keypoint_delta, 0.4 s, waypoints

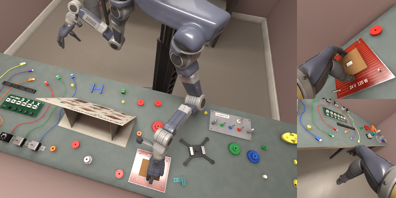R -496 796 840, 0 100 0, -84 0 -55, 96, tips 15 -12 123, 21 106 124, 4 106 125, -13 107 122, -28 104 102. L 48 898 67, 1 100 -2, 25 2 97, 80, tips 15 -2 125, 23 -97 127, 7 -96 126, -10 -43 56, -22 -42 51. Base. Camera 921, 3 88 47, 100 -3 0

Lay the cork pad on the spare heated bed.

R500500500 L502502510496500486504500514t499486501i501501500m499512500r500500500l500500500 B500500500
